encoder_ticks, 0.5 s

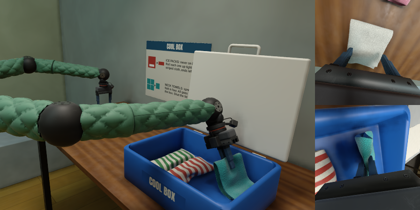R joints 111 79 -115 64 -115 83 -5, 666 -1047 103, -7 -49 -87, -12 -86 50, 8. L joints 96 19 -102 67 99 -82 126, 968 48 59, 0 0 -100, -98 18 0, 84. Torso joints 531. Camera -76 -1317 525, 74 61 -27, 64 -77 3
3308,2950,739,2782,744,2997,1988,8,3145,2270,883,2814,3179,1114,3486,84,531

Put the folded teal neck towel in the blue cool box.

3288,2955,739,2815,744,2991,2027,6,3145,2270,883,2814,3179,1113,3486,84,531
